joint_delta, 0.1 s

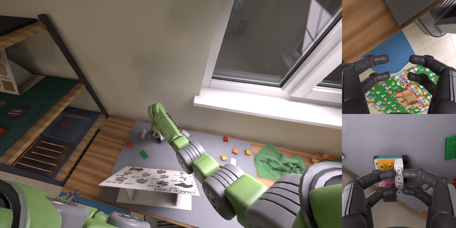R joints -28 29 15 47 145 108 57, 549 51 101, 1 0 -100, -44 90 -1, 11, tips 18 -13 129, 18 14 129, -18 14 129, -18 -13 129. L joints 75 -35 43 94 46 -128 11, 150 458 110, 1 0 -100, -76 -66 0, 34, tips 19 25 131, 18 -25 131, -18 -24 130, -18 24 130. Torso joints 826. Base. Camera 104 -2 886, 62 -3 -79, -5 -100 0

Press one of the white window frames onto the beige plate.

R500499499498498503498489t500505499i500492496m500492496r500509496 L499499502500501498502501t500500500i500500500m500500499r500500499 B500500500
